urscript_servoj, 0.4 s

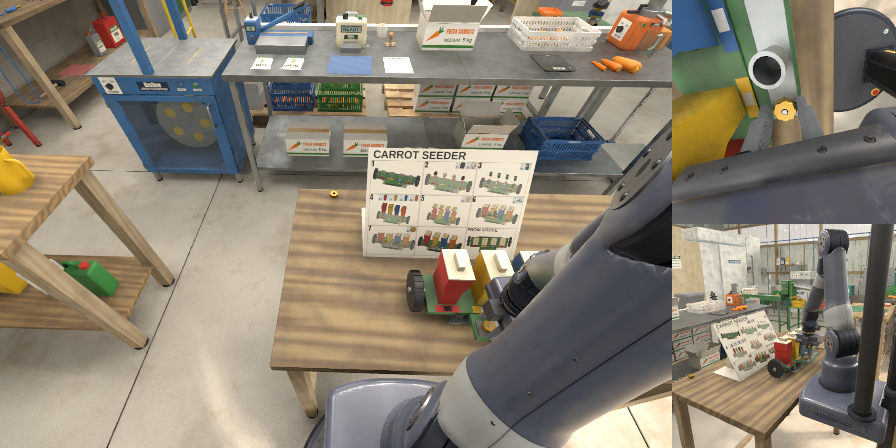R joints 39 20 125 5 32 -139, 283 -165 86, 7 0 -100, -99 -11 -7, 32. Torso joints 534. Base. Camera 18 156 716, 65 2 -76, 4 -100 0
servoj([0.6738, 0.3491, 2.1809, 0.0881, 0.5566, -2.4296])
rq_move(182)
set_torso([0.534])
set_base([0.000, 0.000, 0.0000])

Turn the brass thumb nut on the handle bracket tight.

servoj([0.6747, 0.3499, 2.1786, 0.0926, 0.5607, -1.8434])
rq_move(212)
set_base([0.000, 0.000, 0.0001])
